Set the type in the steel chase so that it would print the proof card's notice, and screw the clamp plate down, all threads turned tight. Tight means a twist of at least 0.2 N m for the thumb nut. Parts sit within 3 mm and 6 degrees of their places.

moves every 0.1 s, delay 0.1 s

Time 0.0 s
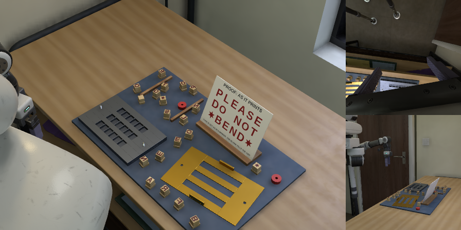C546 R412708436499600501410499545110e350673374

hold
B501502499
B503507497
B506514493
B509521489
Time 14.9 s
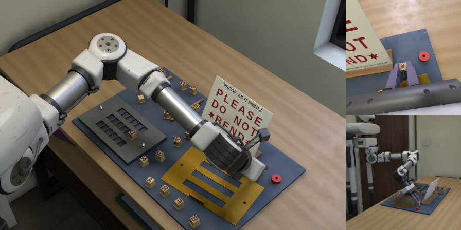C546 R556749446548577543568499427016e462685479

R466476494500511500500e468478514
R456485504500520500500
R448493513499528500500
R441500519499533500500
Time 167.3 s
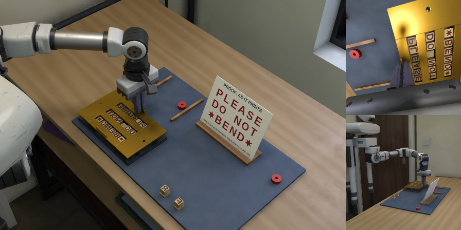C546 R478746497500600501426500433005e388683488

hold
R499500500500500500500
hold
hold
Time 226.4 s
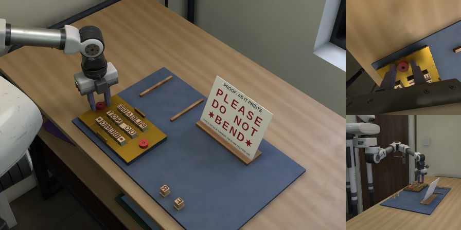C546 R449750504500600501576499565035e366668475

R500500500500483500500
hold
hold
hold
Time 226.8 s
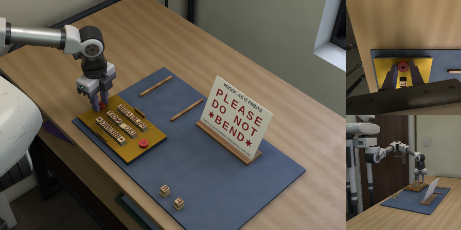C546 R449750503500600501558499582025e366667474

hold
hold
R500500500500524500500
R500500500500548500500
R500500500500562500500
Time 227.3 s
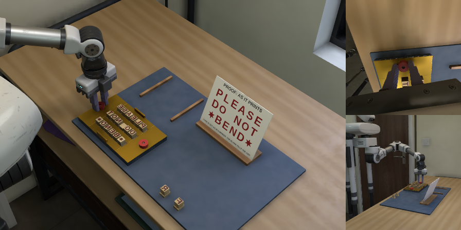C546 R449750503500600501579499561025e366668475

R500500500500563500500
R500500500500563500500
R500500500500563500500e497511501
R500500500500564500500
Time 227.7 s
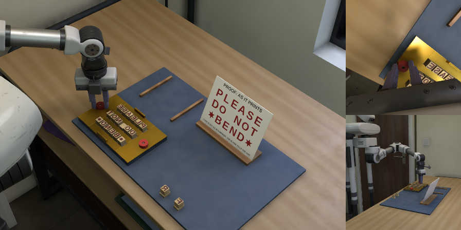C546 R449750503500600501598500479025e365671475

R500500500500564500500
R500500500500563499500
R500500500500563499500
R501500500500563499500
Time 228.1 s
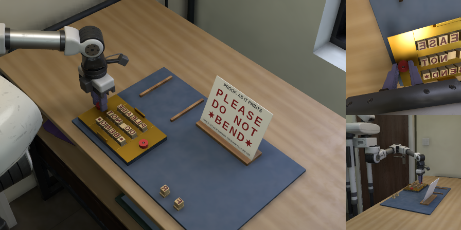C546 R449750503500600501557501418025e365674475

R501500500500563500500
R501500500500563500500
R500500500500564499500
R500500500500564499500
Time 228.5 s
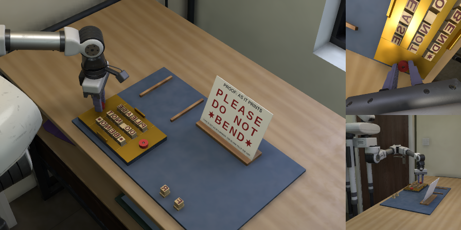C546 R449750504500600501463501407025e364676475

R501500500500563500500
R501500500500563500500
R501500500500563500500
R500500500500564500500e498509500
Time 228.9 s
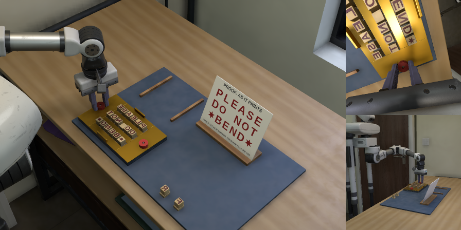C546 R449750504500600501405500468025e364678475

R500500500500564499500
R500500500500563499500
R500500500500563500500
R501500500500563500500
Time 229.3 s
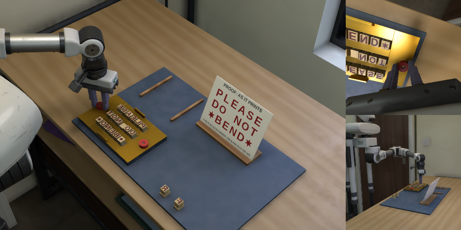C546 R449750504500600501414499552025e364680475

R500500500500559499510
R500500500500539499500
R500500500500517500500
hold
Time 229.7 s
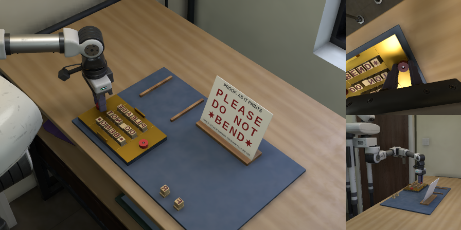C546 R449750504500600501455499589034e363681475

hold
hold
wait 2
R500500500500476500500
R500500500500452500500
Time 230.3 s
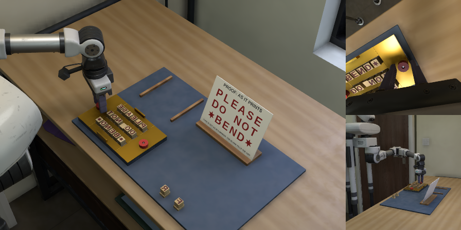C546 R449750504500600501454499589035e363680475

R500500500500438500500
R500500500500437500500
R500500500500437500500
R500500500500437500500e500500500
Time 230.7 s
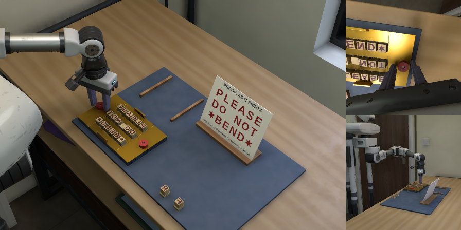C546 R449750504500600501403500526035e364679475

R500500500500437500500
R500500500500437500500
R500500500500437500500
R500500500500437500500
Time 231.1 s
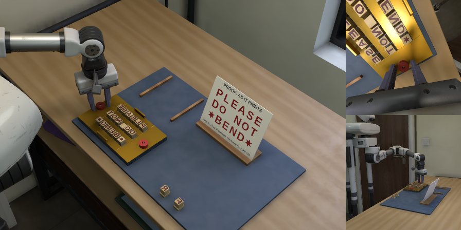C546 R449750504500600501417500444035e364678475

R500500500500436500500
R500500500500436500500
R500500500500437500500
R500500500500437500500
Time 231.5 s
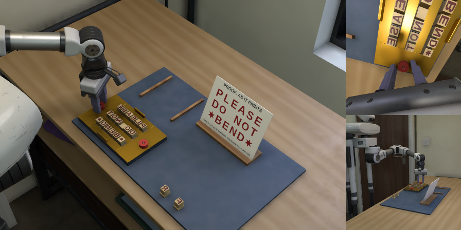C546 R449750504500600501480501402035e364676475

R500500500500437500500
R500500500500437500500
R500500500500437500500e499497499
R500500500500437500500
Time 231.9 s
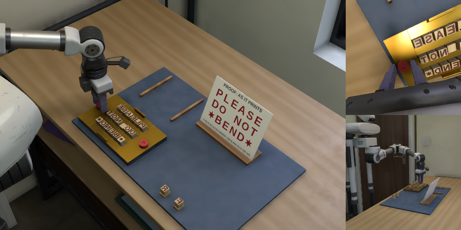C546 R449750504500600501569501428035e365673475

R500500500500437500500
R500499500500437500500
R500499500500437500500
R500500500500437500500
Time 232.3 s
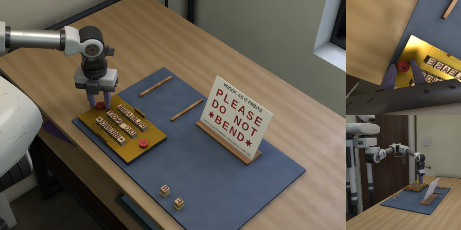C546 R449750504500600501600500495035e365671475

R500501500500436500500e502494500
R501500500500440500465
R501500500500461500500
R500500500500484500500
